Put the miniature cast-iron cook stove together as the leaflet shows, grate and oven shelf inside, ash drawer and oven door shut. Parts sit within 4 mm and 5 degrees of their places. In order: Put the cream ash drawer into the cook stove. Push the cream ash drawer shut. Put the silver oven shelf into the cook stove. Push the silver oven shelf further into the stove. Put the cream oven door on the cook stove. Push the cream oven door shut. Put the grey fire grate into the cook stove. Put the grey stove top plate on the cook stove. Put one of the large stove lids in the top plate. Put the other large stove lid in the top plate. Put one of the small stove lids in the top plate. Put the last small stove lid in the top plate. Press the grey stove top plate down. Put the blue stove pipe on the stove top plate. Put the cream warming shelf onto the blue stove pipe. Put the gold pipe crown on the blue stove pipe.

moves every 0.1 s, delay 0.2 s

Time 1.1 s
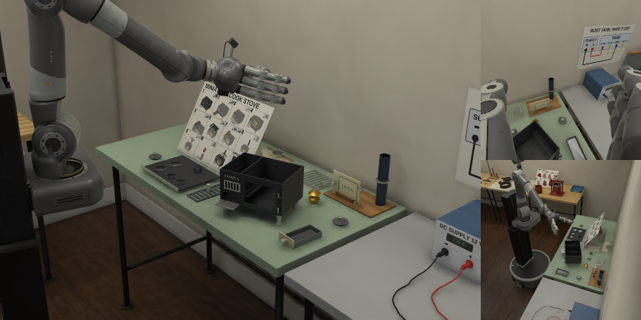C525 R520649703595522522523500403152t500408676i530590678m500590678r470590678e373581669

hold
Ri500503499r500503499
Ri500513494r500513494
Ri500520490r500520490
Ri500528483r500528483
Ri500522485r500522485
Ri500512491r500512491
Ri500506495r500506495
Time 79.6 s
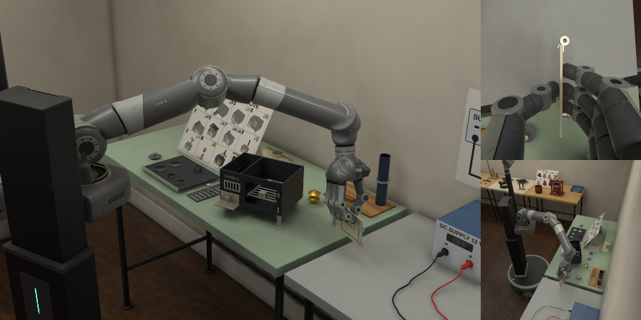C525 R577739665508596471409495459000t500487675i530508677m500508677r470509677e475651693

R475495508500482499500
R469495509500478499500
R463495510500475499500
R459496511500474500500
R454496512500473500500
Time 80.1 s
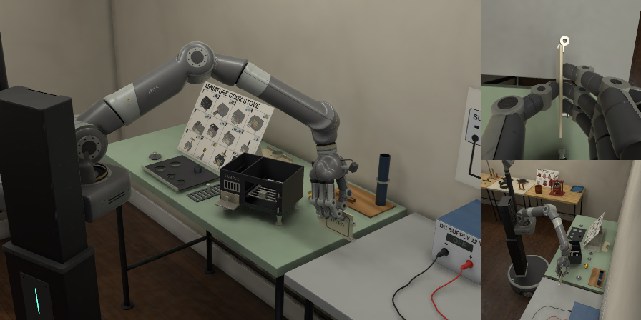C525 R563738669519595476430496429000t500487675i530508677m500508677r470509677e462629699

R451496513500471500500
R448495513501470500500
R447495514501470500500
R447495515500470501500
R447496516500470501500
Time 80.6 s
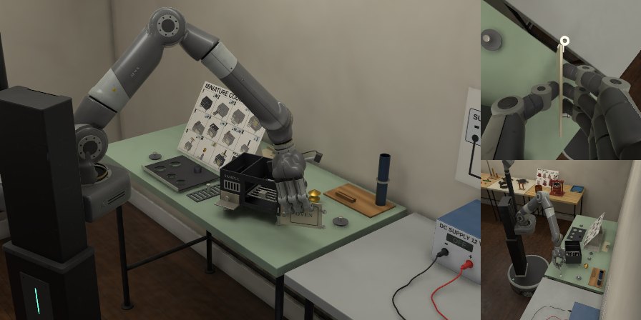C525 R537736677530595491478498402000t500487675i530508677m500508677r470509677e443604690

R450496518501472501500
R454495519501474501500
R463495519501478501500
R475496517501484501500
R487497512501491501500
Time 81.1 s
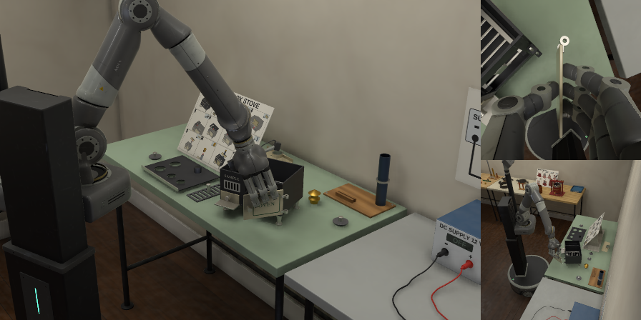C525 R511734688531595507529497404000t500487675i530508677m500508677r470509677e429591675

hold
R499499501
R500499500501500501500
hold
hold
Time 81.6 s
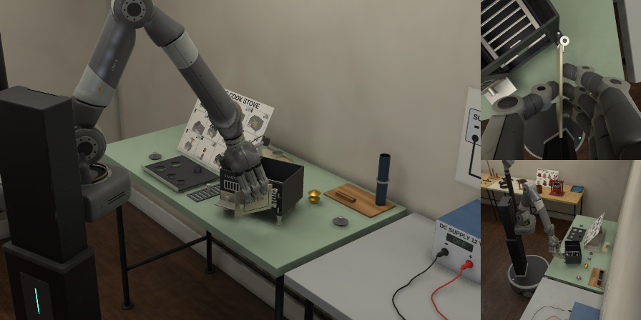C525 R507733691529595510537498407000t500487675i530508677m500508677r470509677e427590672

hold
R502500503498500500500
R505501507496500499500
R506502510495500498500e501504518
R506502508495500498500
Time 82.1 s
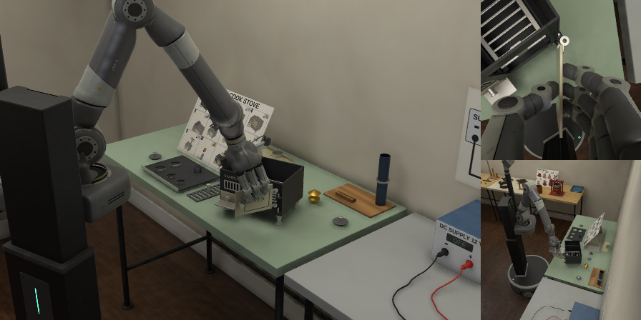C525 R509734693530595507537495407000t500487675i530508677m500508677r470509677e428591676

R504503504
R501504501
R499504499
R499504500t500524488m500483492r500488495
R499505500
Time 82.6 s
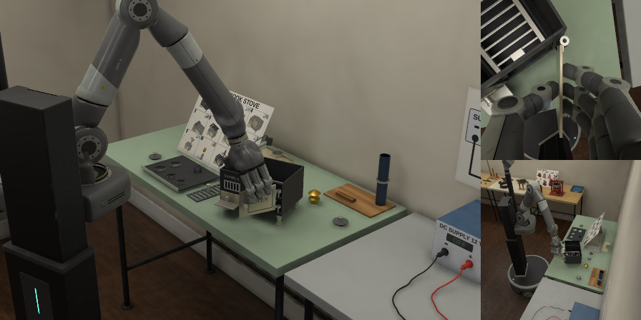C525 R510736694531595504537491408000t500487675i530508677m500508677r470509677e429592681

R500504500
hold
R500499500
hold
hold
R500503500
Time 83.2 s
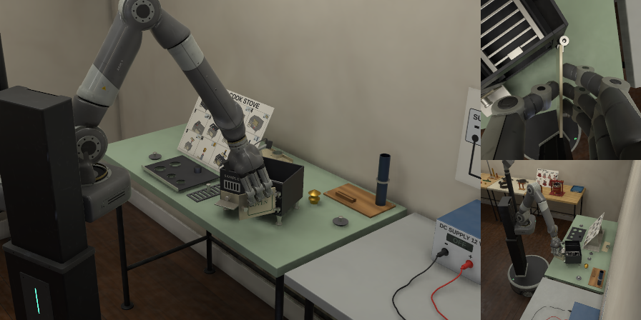C525 R510738694531595504537491408000t500487675i530507677m500508677r470509677e431593681

R500506500
R500505500
hold
hold
hold
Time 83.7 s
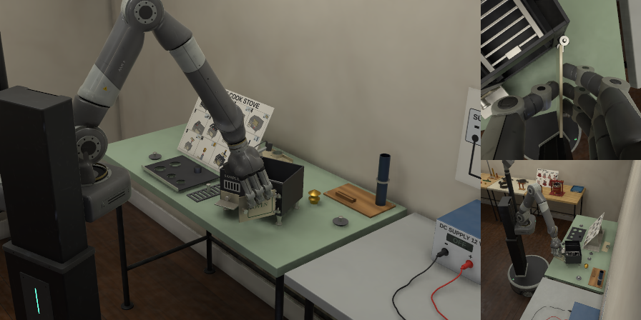C525 R510740694531595504537491408000t500487675i530507677m500508677r470509677e432594681

R500500500t500512495i500493497m500491496r500494497
Rt500499500i500499500m500499500r500499500
Rt500499500i500502500m500501500r500502500
Rt500498500i500503500m500503500r500503500
Rt500497500i500504500m500504500r500504500
R500500500t500492500i500510500m500511500r500508500
Rt500488500i500512500m500513500r500511500
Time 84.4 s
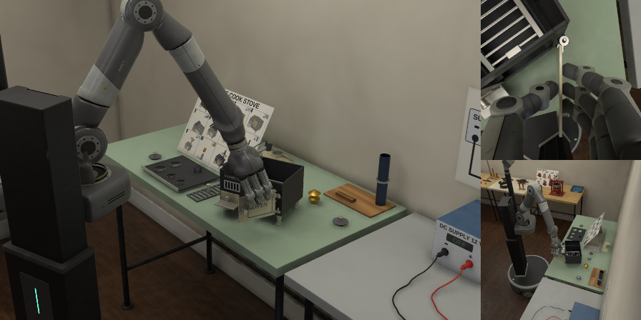C525 R510740694531595504537491408003t500484676i530510678m500510678r470511678e432594681

Rt500492500i500511500m500510500
Rt500496500
hold
R500494500
R500483500
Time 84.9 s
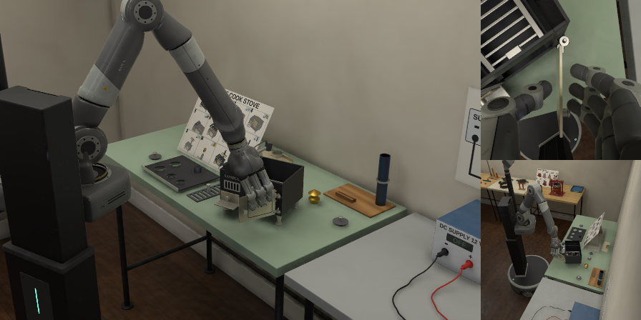C525 R510740694531595504537491408025t500474676i530523678m500523678r470522678e432594682

R499474499500499500500
R500469499500497500500
R500476497502493500500
R499489494503488500500
R499498492504485499500e503498477
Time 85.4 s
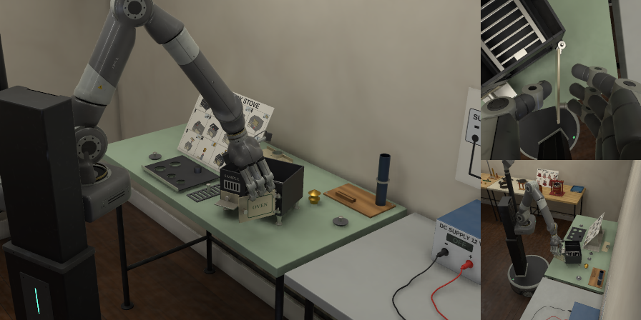C525 R510728694532595505541492409025t500474676i530523678m500523678r470523678e424589676

R500501492504483499500e505499479
R500501493504483499500e506501480
R500500492505483499500e507501479
R500500492505482499500
R499501492505482500500
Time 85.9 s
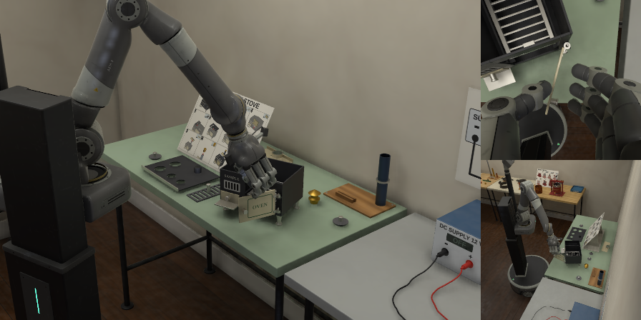C525 R510727691529593521565496424025t500474676i530524678m500523678r470523678e426588664

R499501492505482500500
R500500492505481499500
R500501491505481499500
R500501492505482499500
R500501492505482499500
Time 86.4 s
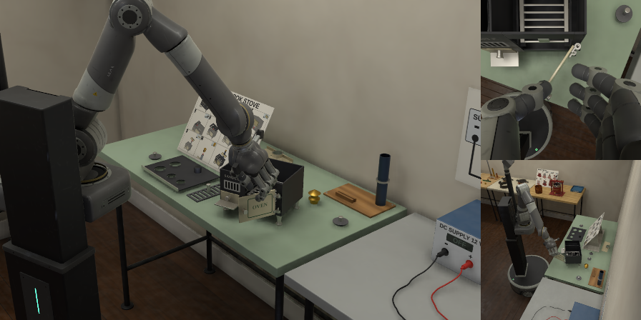C525 R509728686519590539589501454025t500474676i530524678m500523678r470523678e431591653

R500501492505481499500
R499501492505481500500
R500501492505482500500
R500501492505482499500
R500501492505482499500
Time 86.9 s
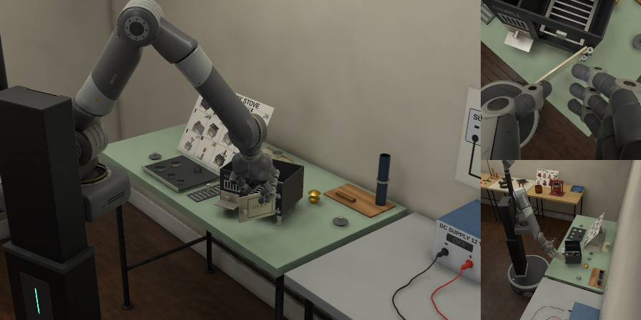C525 R509728682506586550599502485025t500474676i530524678m500523678r470523678e439596644

R501503493505482500500
R501509494504483500500
R500517495503486500500
R500528497502492500500
R499534500
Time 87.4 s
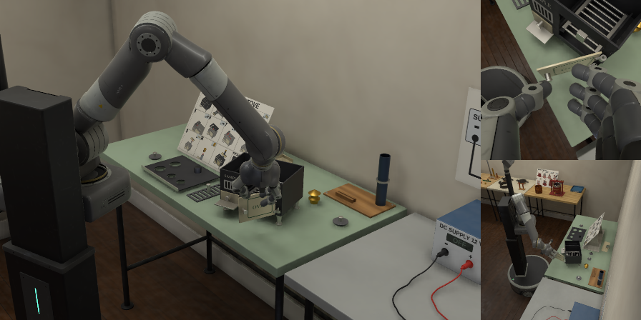C525 R508732678488581557598500520025t500474676i530524678m500523678r470523678e448604637

R495527506500503500500
R492515513500506499500
R488505519500509499500
R488501521499511500500
R490499518499511500500e489490502
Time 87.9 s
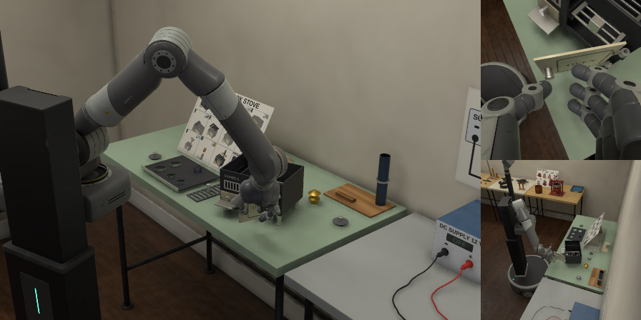C525 R505744683491581559599500515025t500474676i530524678m500523678r470523678e453609635

R492500515500511499500e490492499
R494500512500512499500
R494500513500512500500
R495499514500512500500
R496499514500512500500
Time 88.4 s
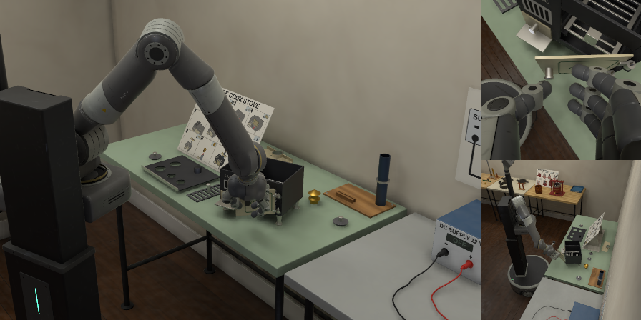C525 R502744691503581558600500495025t500474676i530524678m500523678r470523678e448604637

R497499514501511500500
R498500513501510500500
R499500510500508499500
R499500507500506499500
R500500506500505500500
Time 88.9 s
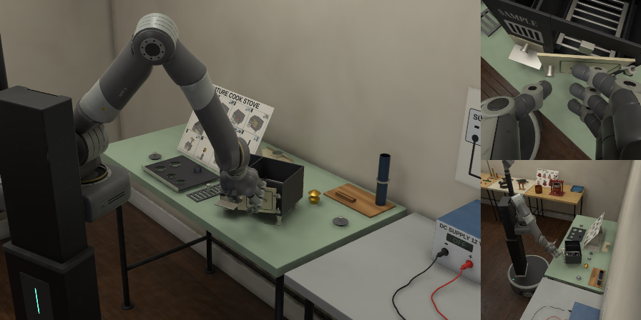C525 R501744699515581557597500474025t500474676i530524678m500523678r470523678e445602637

R500500506500505500500
R500499506500505500500
R500499505500505500500
R500500505500504500500
R500500505500503500500
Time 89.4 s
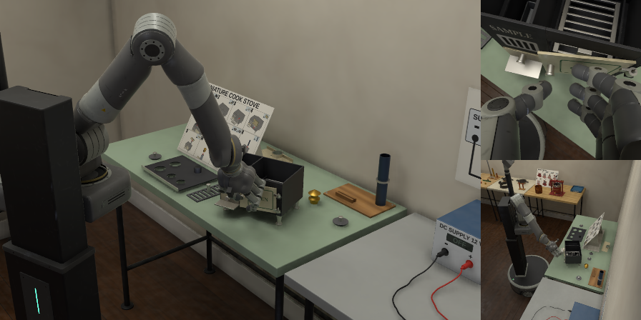C525 R501743702521581555593500464025t500474676i530523678m500523678r470523678e445602636

R500500504500503500500
R500500503500503500500
R500500503500503500500
R501500504500503500500
R501500504500503500500
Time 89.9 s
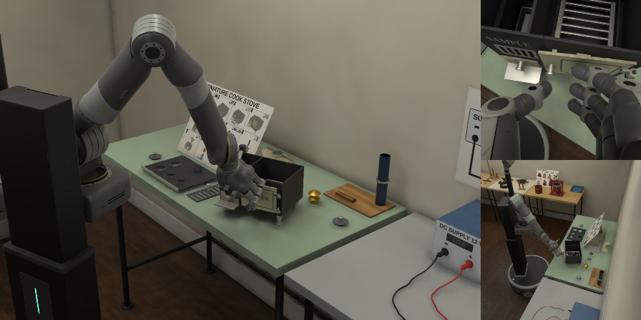C525 R501744704524581553591500459025t500474676i530523678m500523678r470523678e445603633

R501500503e501503495
R501499502500501499500i500500501e500501498
Ri500501501
hold
Ri500502501
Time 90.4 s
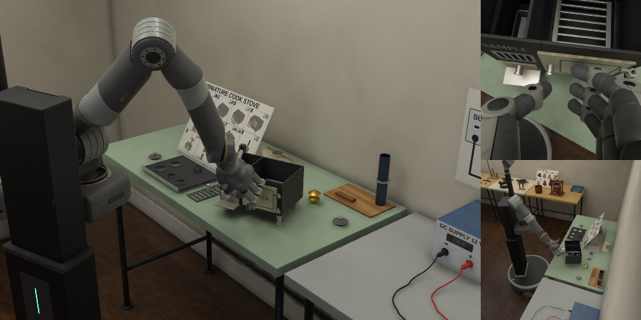C525 R501744705527581552589500455025t500474676i530522677m500523678r470523678e445604631

R499498500
R495492492
R491486485i500502501
R489485483i500501500
R491489486i500500499
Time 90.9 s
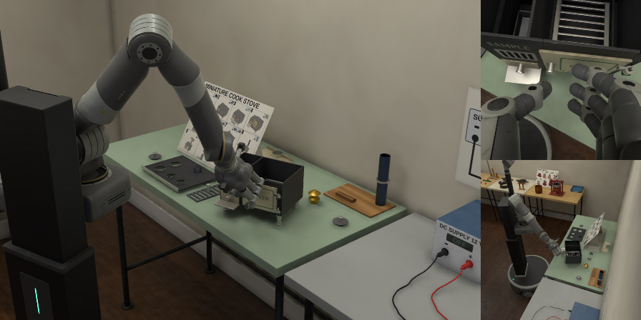C525 R498739701527581552589499455025t500474676i530524679m500523678r470523678e440600633

R496495492
Ri500499500
hold
hold
Rt500499501i500502501m500502501r500503501
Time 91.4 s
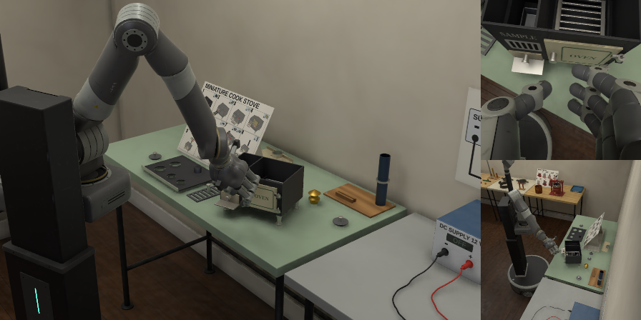C525 R497737698527581552589499455025t500474676i530524678m500523678r470523678e435596635

Rt500487505i500517503m500513504r500520505
Rt500465507i500546504m500536506r500550504
Rt500448503i500575493m500550502r500579490
Rt500446496i500582477m500550497r500579476
Rt500463494i500557475m500536494
hold
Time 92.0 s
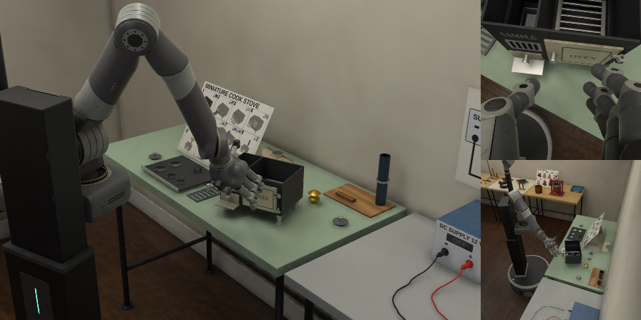C525 R497737698527581552589499455102t500438683i530581681m500563684r470585679e435596635

Rt500488496i500510492r500510492
Rt500493498
R498498502500499500500t500502498i500502498m500495499
R492492507498497501500t500512500m500488500
R486486512496494501500
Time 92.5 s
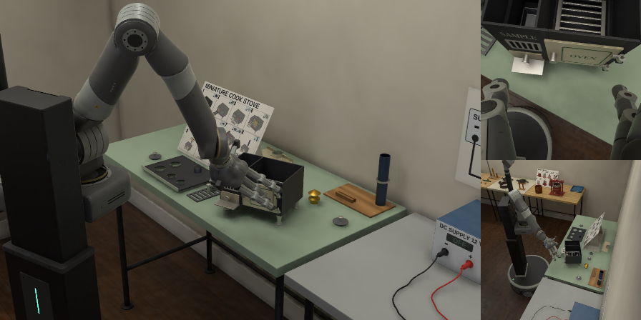C525 R497737698527581552589499455152t500407676i530625657m500590678r470624657e435596636

R483482516495492500500t500509499m500489500
R484480518495492500500t500508499m500490499
R487479519495492500500t500507499m500490499
R490479522495491500500t500507499m500489499
R493479524495491500500t500507500m500488500
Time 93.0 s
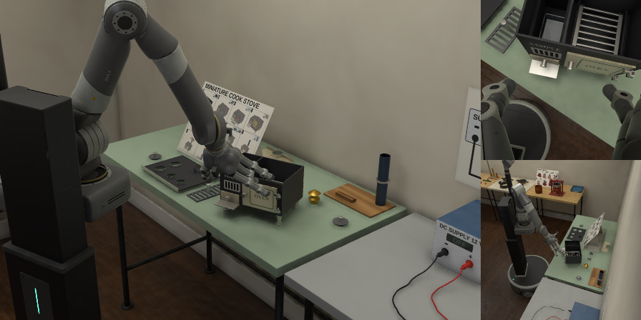C525 R488727707519585548595496468122t500424676i530622660m500570678r470625657e423587651

R496480524495491501500t500507500m500487500
R498481525494490500500t500508500m500487500
R500482526494490500500t500509500m500487500
R502483527495491500500t500509500m500487500
R504484527495491499500t500509500m500488500
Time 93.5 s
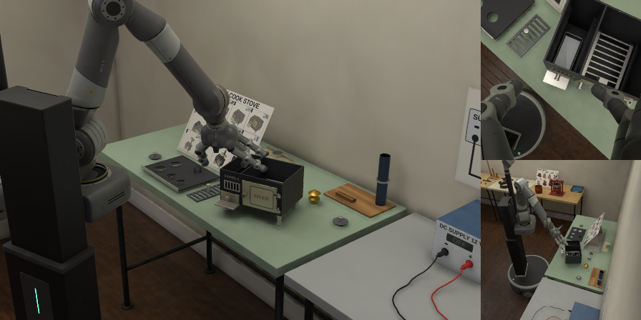C525 R486717720511590542599494486094t500434676i530622660m500551678r470625657e415584661

R506486528494490499500t500510500m500488500
R506487529494490499500t500510500m500488500
R507490530495490499500t500510500m500488500
R507492530495489499500t500511500m500489500
R507496531494489498500t500512500m500496500
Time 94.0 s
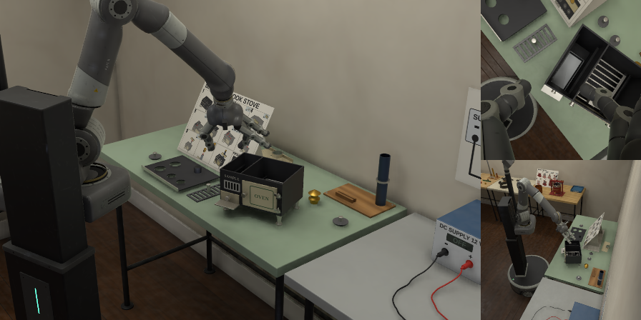C525 R489710734506594534600492503066t500446676i530622660m500535678r470625657e419586667

R506501532493488498500t500512500m500496500
R503506531493487498500t500512500
R500511529493488497500t500512500
R496517525494488497500t500512499
R492521521495489497500t500505499i500502498m500491498r500498501
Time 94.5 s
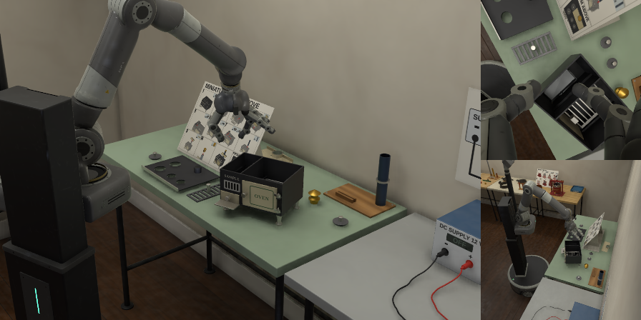C525 R492711752502598522595491529040t500463676i530622660m500526678r470625657e430592677

R490524516495490497500t500501500i500503497m500500501r500501500e511510516
R487525512496491497500t500504499m500496499r500501500e509509514
R485526509496492498500t500513497i500500499m500486495r500496503
R484526506496493498500t500503500i500503497m500502500r500500501
R484526505497494498500t500500501i500505496
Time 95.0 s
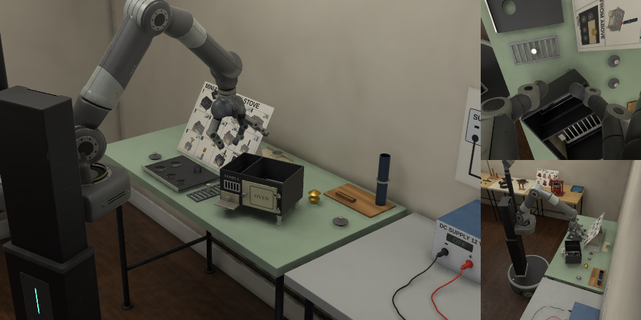C525 R486724760503599513588491547024t500472675i530620661m500520676r470625657e436598687

R483526503498494498500i500505496m500510503
R482526502498495498500i500505496r500504496
R482526500498495498500r500502498
R482525500498495498500r500502498
R483524499498496499500r500504497
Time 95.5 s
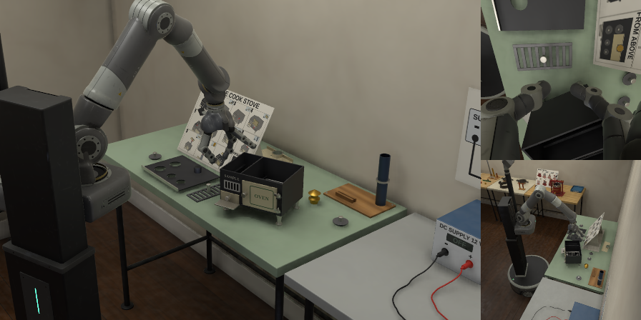C525 R477737762505600509582491556029t500473676i530624658m500525678r470623659e437602694

R484522499498497499500
R488516500498497499500r500502498
R493508500
hold
hold
